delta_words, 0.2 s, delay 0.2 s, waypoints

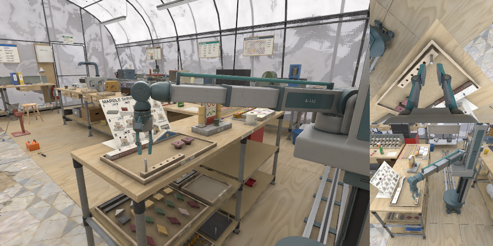R -156 309 716, 0 100 0, -100 0 -8, 25. Base. Camera 1294, 0 27 96, 100 0 0

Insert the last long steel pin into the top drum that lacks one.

R down 39 B500499500
